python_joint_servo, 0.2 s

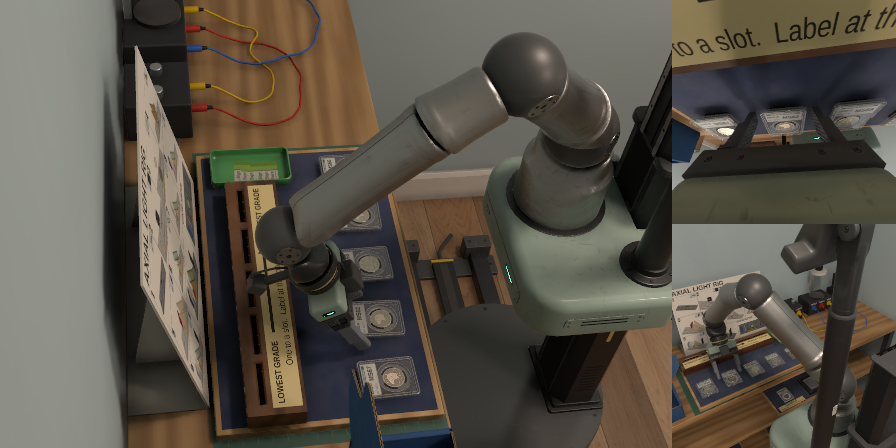R joints -45 39 -28 101 28 76 5, 411 217 857, -50 2 -87, -3 -100 0, 78. Torso joints 447. Camera 642 1015 2043, -15 -63 -76, -99 14 7
arm.servo_j([-0.780, 0.676, -0.491, 1.761, 0.486, 1.332, 0.087])
arm.gripper.move(0.078)
torso.move(0.447)

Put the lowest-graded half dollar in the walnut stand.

arm.gripper.move(0.022)
